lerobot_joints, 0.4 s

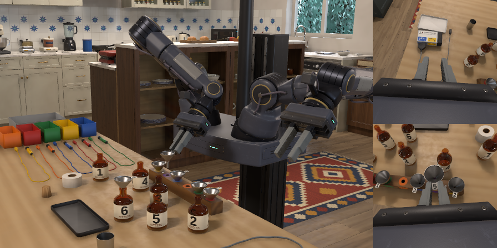R joints -27 64 39 116 69 -77 130, 392 117 114, 72 6 -69, 8 -100 0, 12. L joints -76 -61 -77 90 110 -50 -14, 461 586 221, 75 0 -67, 0 -100 0, 26. Torso joints 542. Camera 1227 1161 499, -63 -75 -22, -77 64 1
{"right_j1.pos": -26.6, "right_j2.pos": 64.0, "right_j3.pos": 39.1, "right_j4.pos": 115.7, "right_j5.pos": 68.9, "right_j6.pos": -76.9, "right_j7.pos": 130.1, "right_grip.pos": 11, "left_j1.pos": -76.1, "left_j2.pos": -60.8, "left_j3.pos": -77.3, "left_j4.pos": 90.4, "left_j5.pos": 110.0, "left_j6.pos": -50.4, "left_j7.pos": -13.7, "left_grip.pos": 23, "t1.pos": 541.8}

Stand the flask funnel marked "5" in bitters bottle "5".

{"right_j1.pos": -25.0, "right_j2.pos": 61.1, "right_j3.pos": 41.5, "right_j4.pos": 103.9, "right_j5.pos": 72.4, "right_j6.pos": -68.3, "right_j7.pos": 111.0, "right_grip.pos": 9, "left_j1.pos": -76.1, "left_j2.pos": -60.8, "left_j3.pos": -77.4, "left_j4.pos": 90.3, "left_j5.pos": 110.0, "left_j6.pos": -50.4, "left_j7.pos": -13.7, "left_grip.pos": 23, "t1.pos": 541.8}
